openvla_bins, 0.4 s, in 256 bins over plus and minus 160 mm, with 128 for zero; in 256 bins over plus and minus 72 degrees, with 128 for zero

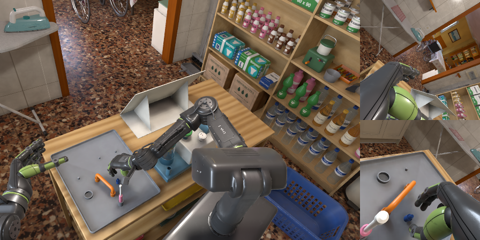R -254 233 1117, -18 67 72, -87 -45 20, 34, tips 15 22 124, 24 72 125, 6 71 125, -10 40 66, -21 39 60. L -352 85 729, 59 -51 62, 81 32 -50, 96, tips 15 12 123, 21 -106 124, 4 -106 125, -13 -107 122, -28 -104 102. Base. Camera 1060, 15 -69 -71

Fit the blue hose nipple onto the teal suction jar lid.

121 142 147 128 128 128 92 128 128 128 128 128 128 128 128 128 128 128 128 128 128 128 128 128 128 128 128 128 255 128 128 128 128 128 128 128 128 128 128 128 128 128 128 128 128 128 128
